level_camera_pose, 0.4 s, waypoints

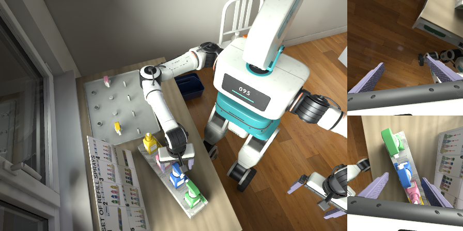R -7 945 373, 0 100 0, -99 0 -14, 100. L 481 914 221, 0 100 0, -77 0 64, 128. Base. Camera 1168, -2 83 56, 100 2 0
R498736343500600500401500486100 L620729305500600500423500564128 B500500500

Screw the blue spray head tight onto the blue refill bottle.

R498736343500600500402500482060 L620728305
